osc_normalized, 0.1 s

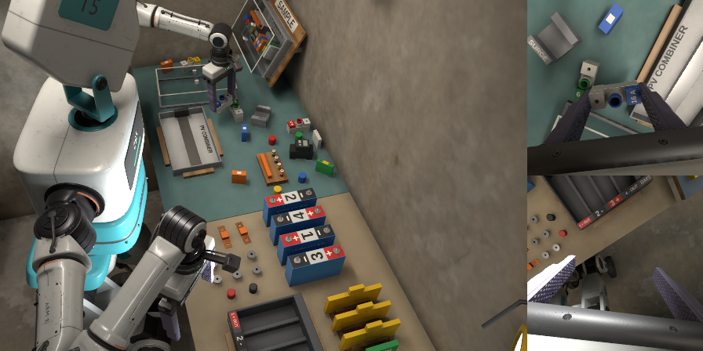R 289 -330 267, 0 0 -100, -42 -91 0, 128. L 324 514 88, 1 1 -100, -68 -74 -1, 75. Base. Camera 372 -799 1187, 6 66 -75, 100 -2 6

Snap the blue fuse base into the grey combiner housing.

[0.000, 0.000, 0.000, 0.000, 0.000, 0.000, -1.00, -0.148, -0.023, -0.010, -0.004, -0.006, -0.154, -0.05, 0.000, 0.000, 0.000]
